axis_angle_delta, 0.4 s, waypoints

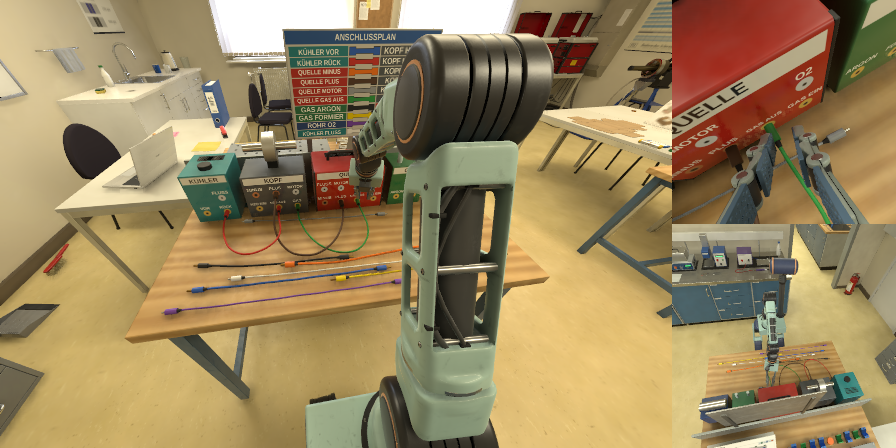R 653 -77 99, 52 -15 -84, -29 -96 0, 24. Base. Head -9 41. Camera 3 122 547, 74 -11 -66, -15 -99 0

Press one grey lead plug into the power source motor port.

position: -0.8 -2.4 1.5; rotation: 0.00 0.00 -1.00 28.3
head: 0.1 0.0
